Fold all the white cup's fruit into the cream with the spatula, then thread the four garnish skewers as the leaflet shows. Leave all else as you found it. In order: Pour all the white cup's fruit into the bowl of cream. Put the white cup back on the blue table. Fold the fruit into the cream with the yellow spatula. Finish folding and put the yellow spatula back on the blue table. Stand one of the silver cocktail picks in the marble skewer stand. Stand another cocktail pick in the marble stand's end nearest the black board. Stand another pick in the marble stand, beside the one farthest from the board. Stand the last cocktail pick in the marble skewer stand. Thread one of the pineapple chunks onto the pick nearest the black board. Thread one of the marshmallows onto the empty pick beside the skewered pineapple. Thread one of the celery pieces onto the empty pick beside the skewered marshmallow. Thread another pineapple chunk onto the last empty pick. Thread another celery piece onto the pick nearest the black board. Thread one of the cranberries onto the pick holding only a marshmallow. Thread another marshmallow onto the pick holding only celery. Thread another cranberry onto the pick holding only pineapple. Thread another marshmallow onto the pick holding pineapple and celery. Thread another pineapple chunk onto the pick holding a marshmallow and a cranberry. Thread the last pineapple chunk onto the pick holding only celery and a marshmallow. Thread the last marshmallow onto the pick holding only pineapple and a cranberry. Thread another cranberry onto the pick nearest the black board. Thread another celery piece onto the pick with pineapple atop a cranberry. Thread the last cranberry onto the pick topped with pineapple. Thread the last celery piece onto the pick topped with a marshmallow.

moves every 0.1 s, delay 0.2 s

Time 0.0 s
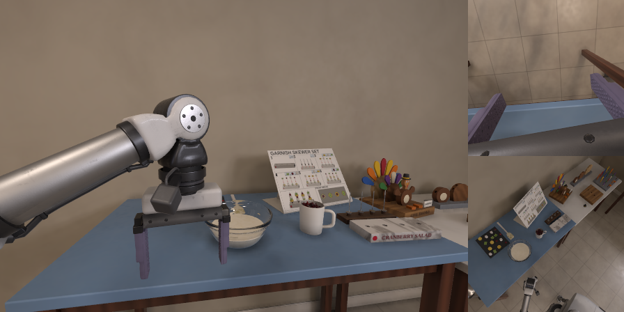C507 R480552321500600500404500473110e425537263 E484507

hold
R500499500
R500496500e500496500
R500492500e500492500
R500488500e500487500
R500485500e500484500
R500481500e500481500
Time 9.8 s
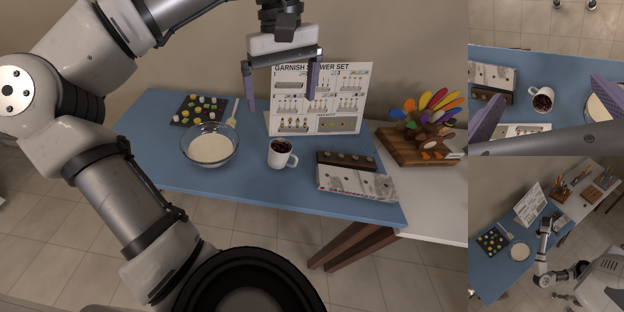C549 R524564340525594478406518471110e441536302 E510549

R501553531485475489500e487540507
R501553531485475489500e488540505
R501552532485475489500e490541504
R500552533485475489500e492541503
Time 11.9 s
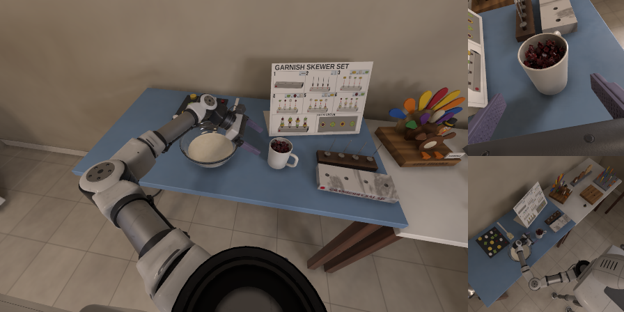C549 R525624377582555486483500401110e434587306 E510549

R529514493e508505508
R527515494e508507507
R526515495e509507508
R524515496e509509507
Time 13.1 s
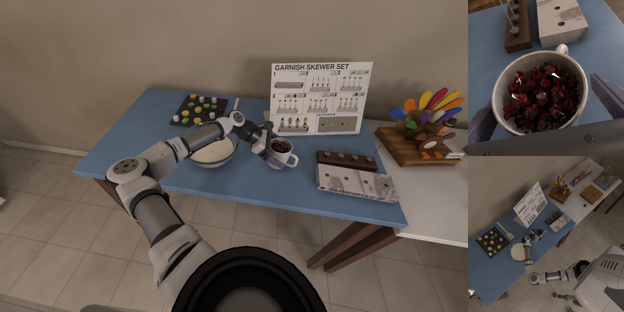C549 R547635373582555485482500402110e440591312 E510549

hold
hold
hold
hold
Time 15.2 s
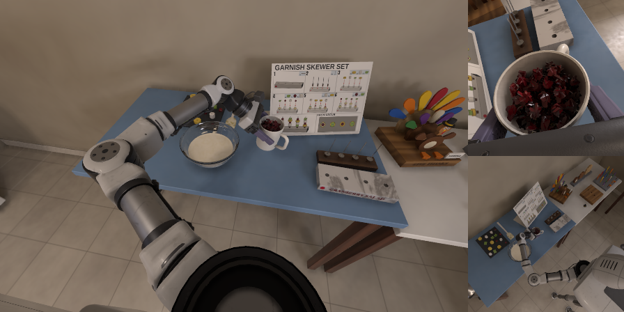C549 R526608377572565478469502405080e438574312 E510549

R445487511504510510500
R443493512504511510500
R442501512504511510500
R444508512505511510500
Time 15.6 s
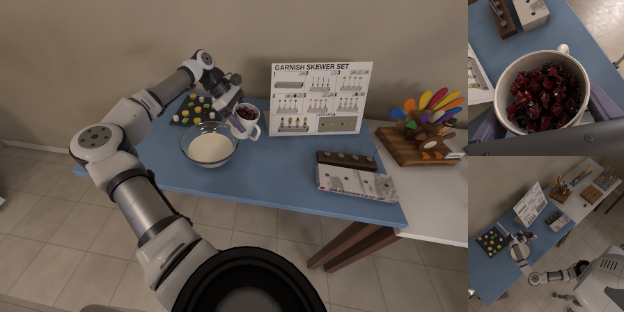C549 R503603381558576472455502411080e439565312 E510549

R445515512505510509500e505495504
R446519512505510509500
R449520512505509509500
R455519511505508508500
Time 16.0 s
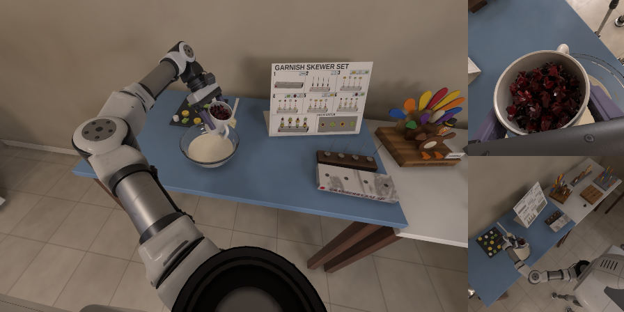C549 R480609386544585470442501418080e441563314 E510549

R467515507503506506500
R479509504502504504500
R489505502
hold
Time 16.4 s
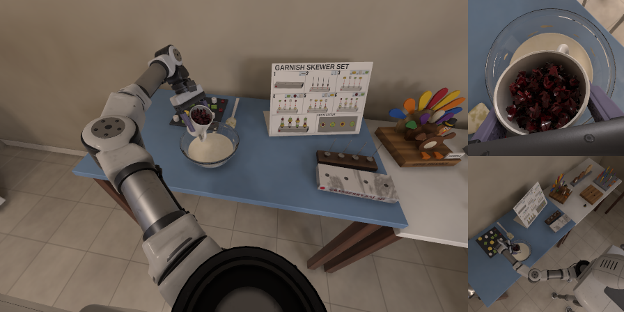C549 R468614389536589471436500423080e442564315 E510549

hold
hold
hold
R501500500502501502500
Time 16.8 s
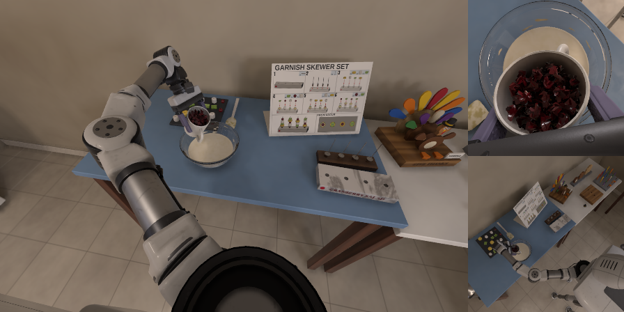C549 R467615389535589471436500423080e443564316 E510549

R501500501504501504500
R501500500506500508500
R501502499509500511500
R501502499511500513500
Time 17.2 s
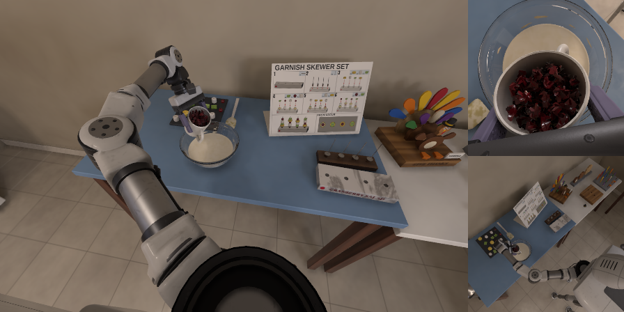C549 R468615389527594477436500424080e441562313 E510549

R501502499512500514500
R501502500512500514500
R500501500512500514500
R500500500512500513500e496480488
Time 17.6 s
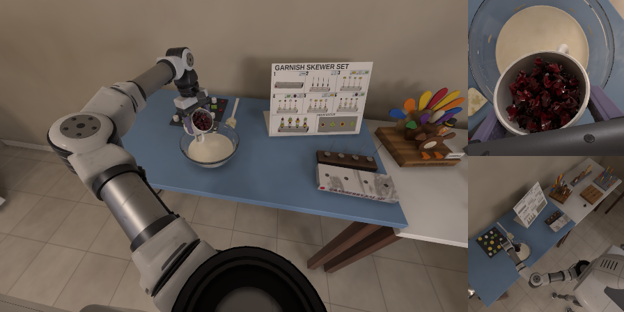C549 R468617389507600494436500424080e436556307 E510549

R500500500512500513500
R500500500511500513500
R500500499510500512500
R500499499508500511500e499495496
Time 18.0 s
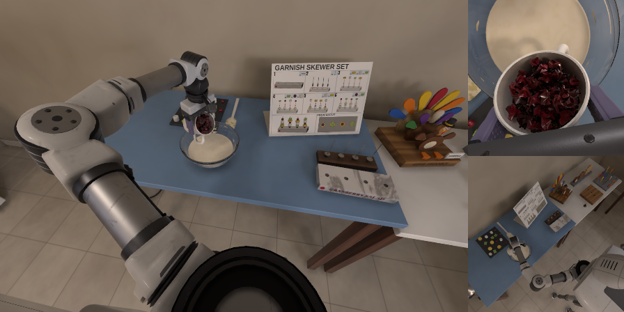C549 R468617389490599509436500423080e435548302 E510549

R500499499507500509500e497503498
R501500500507500508500
R501500500506500507500
R501500499506500507500e499502499
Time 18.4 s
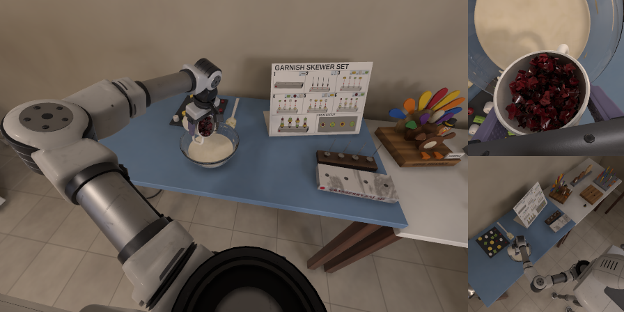C549 R469617389475594522436500424080e434547301 E510549

R501500499506500507500e496510500
R500500499506500507500
R500499500506500507500
R500500500505500507500
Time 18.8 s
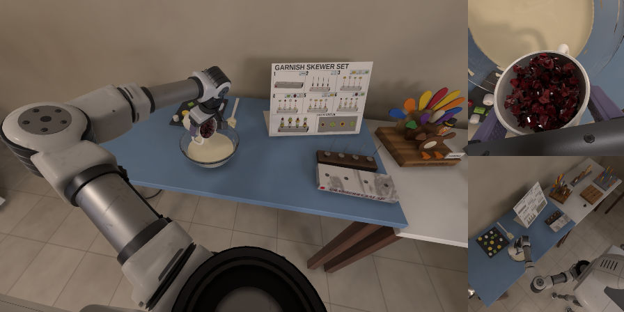C549 R469617388467590529436500424080e434548301 E510549

R499500501505500506500
R498500502505500506500
R498499502505500506500
R498499502505500506500e500503502
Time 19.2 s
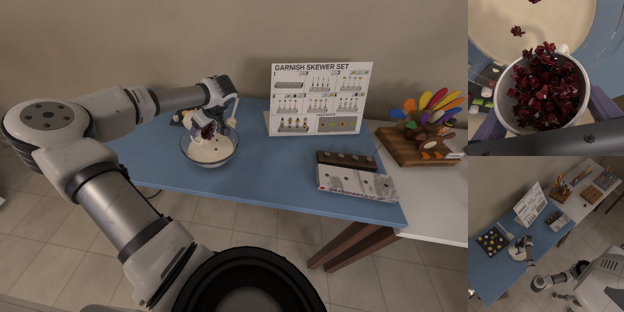C549 R468617389459584535436500423080e435546301 E510549

R498500501505500506500e498508502
R499500501505500506500e498509502
R501499500505500506500
R502499499505500506500e501503503
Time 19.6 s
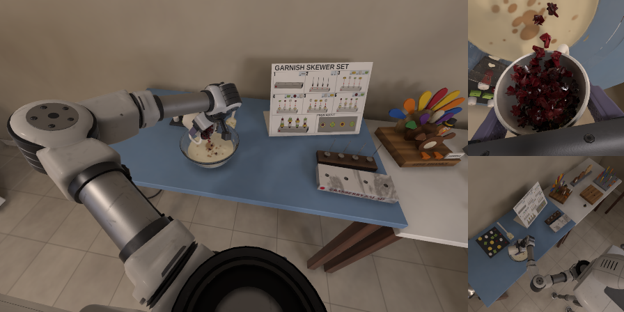C549 R467617390451576542436500424080e435548302 E510549

R502498498505500506500
R503499497505500506500
R503498497505500506500
R503498497505500506500
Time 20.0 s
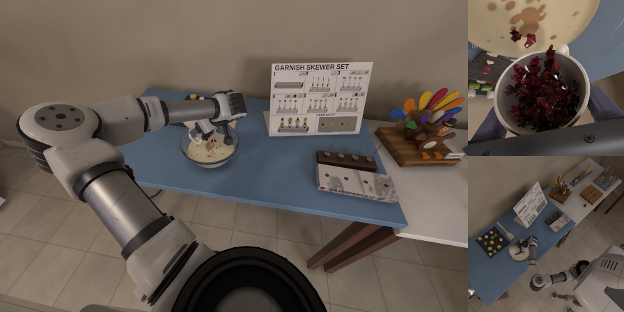C549 R468617389444568547436500423080e436549304 E510549

R503497498505500506500
R503497498505500507500
R502496498505500507500
R502494498506500507500
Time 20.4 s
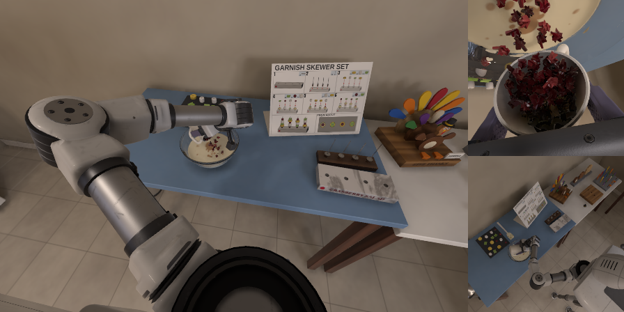C549 R470616388439561551436500424080e438548306 E510549

R501492499506500507500
R501492499506500507500
R501492499505500506500
R502493499505500505500
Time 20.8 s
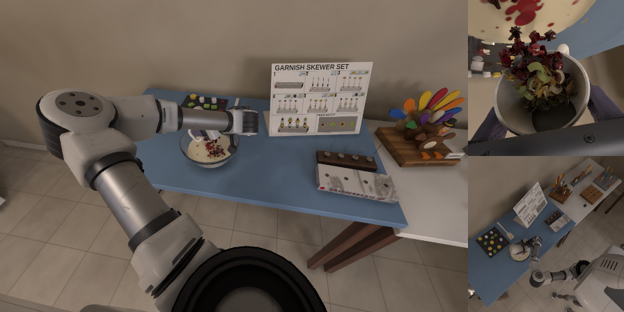C549 R470613387434549556436500424080e441546308 E510549

R501494499504500504500
R501497499502500503500
R500499500
hold
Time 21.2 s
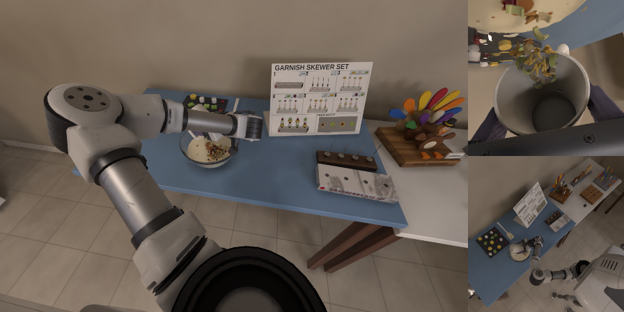C549 R471611387431542559435500424080e442545309 E510549

hold
hold
hold
hold
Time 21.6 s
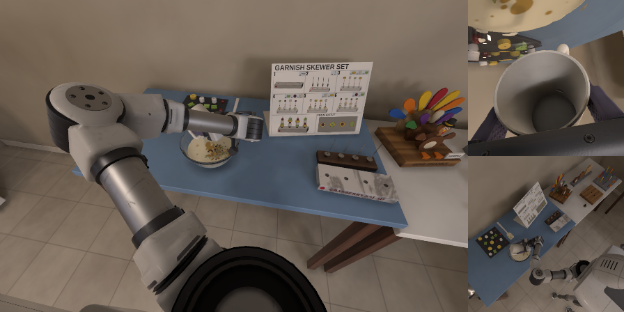C549 R470611387431542559435500424080e443545310 E510549

R499503500498500497500
R498506501495500494500
R496511502490500489500
R495515503486500484500
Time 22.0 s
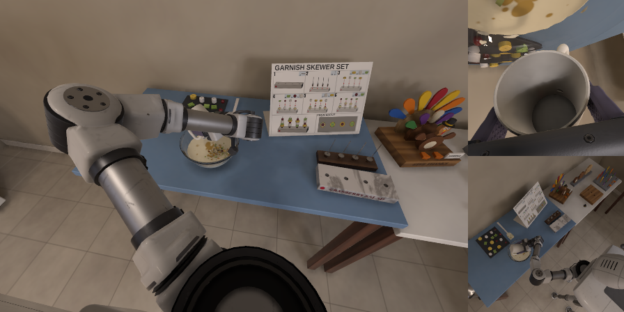C549 R470613387433549556435500424080e441546309 E510549

R494513504482500479500e482509484
R494507505479500475500e483511485
R498503502478500473500e485514488
R502500499478500473500
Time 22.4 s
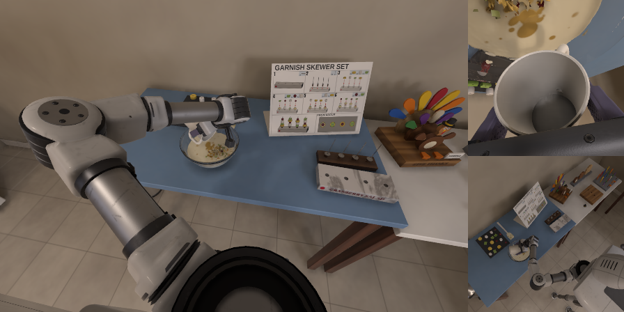C549 R468617389451577541436499423080e435549303 E510549

R502499499478500474500
R500499500478500474500
R499499500478500474500
R499498500478500474500
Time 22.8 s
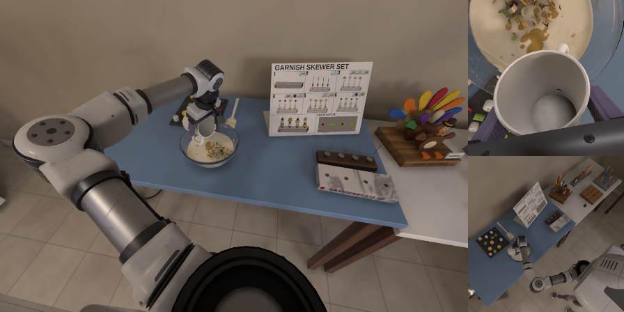C549 R468617389491599508436500424080e432556303 E510549

R501497500479500475500
R503495500480499476500
R511491499483497479500
R523487496486496483500
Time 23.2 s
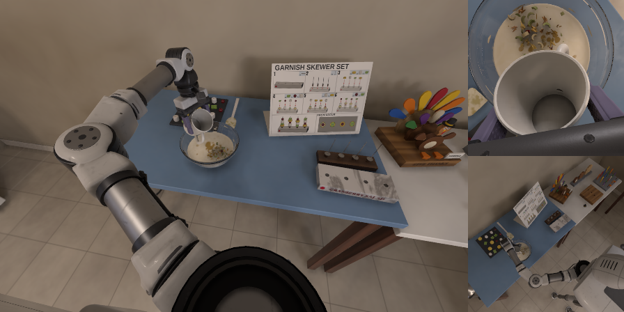C549 R468615389523595481436500423080e438565311 E510549

R539482491490493487500
R551479488493490490500
R560479486494489490500
R564482486494488489500
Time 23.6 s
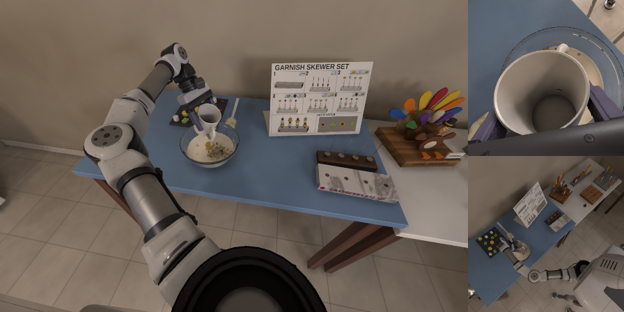C549 R483608386545584470444501417080e441569315 E510549

R566490486494488489500
R566499486494487488500
R565511486495487488500
R563519487496487488500e496527495
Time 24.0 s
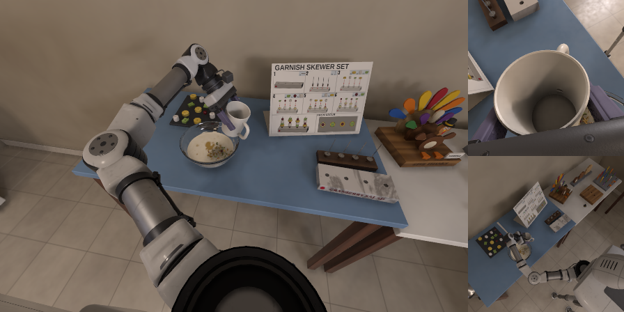C549 R511604380562573472459501409080e439574314 E510549

R561525488496488489500
R556529489497489490500
R544531491498491491500
R531530493499493494500
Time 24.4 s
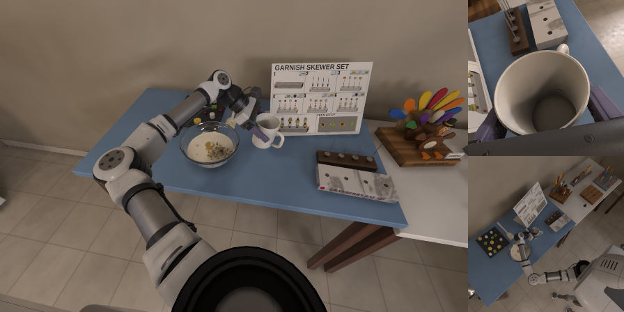C549 R539615374578559481476500403080e439587312 E510549

R519528496499495496500
R512527497
R506527499500499499500
R503527500
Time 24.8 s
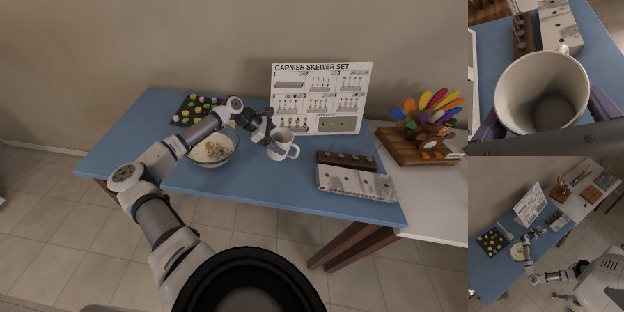C549 R546627373582555485482500402080e441597311 E510549

R500523500
R500517499
R500508500
R500502500
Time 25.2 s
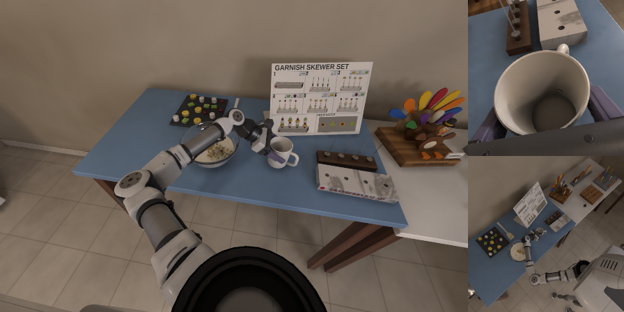C549 R547635372583554485482500402080e442602310 E510549

hold
hold
R500500500500500500530
hold
